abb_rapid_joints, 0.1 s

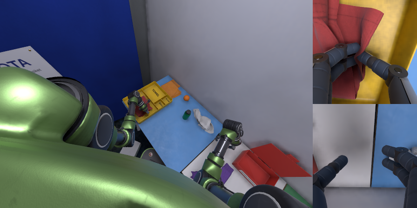R joints 11 -2 104 -41 -106 -89, 417 -359 122, 0 0 -100, 38 92 0, 55, tips 0 -37 145, 12 35 146, -12 36 146. L joints 24 3 82 37 -111 45, 446 292 32, 13 -12 -98, -39 -92 6, 0, tips 0 -4 141, 12 -16 145, -12 -17 145. Torso joints 725. Base. Camera 93 28 933, 45 21 -87, 42 -91 0
T_ROB_R: MoveAbsJ [11.3,-1.8,103.9,-41.1,-106.2,-89.2], vmax, fine, tool0;
T_ROB_R: g_MoveTo 54.8;
T_ROB_R: Set_thumb [0.0,-36.7,145.2];
T_ROB_R: Set_index [11.5,34.9,146.2];
T_ROB_R: Set_middle [-11.5,35.5,146.5];
T_ROB_L: MoveAbsJ [24.3,3.2,81.9,37.0,-110.8,44.5], vmax, fine, tool0;
T_ROB_L: g_MoveTo 0.0;
T_ROB_L: Set_thumb [0.0,-3.6,141.1];
T_ROB_L: Set_index [11.5,-16.0,145.3];
T_ROB_L: Set_middle [-11.5,-16.9,145.0];
Set_torso [724.7];
Set_base [0.0,0.0,0.0];

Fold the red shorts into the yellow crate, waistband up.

T_ROB_R: g_MoveTo 55.3;
T_ROB_R: Set_thumb [0.0,-37.3,145.2];
T_ROB_R: Set_index [11.5,35.3,146.2];
T_ROB_R: Set_middle [-11.5,35.9,146.5];
T_ROB_L: MoveAbsJ [23.6,4.3,80.2,35.6,-110.3,46.0], vmax, fine, tool0;
T_ROB_L: Set_thumb [0.0,-16.8,132.8];
T_ROB_L: Set_index [11.5,-1.6,139.8];
T_ROB_L: Set_middle [-11.5,-4.1,140.5];
Set_base [-0.1,0.0,0.0];
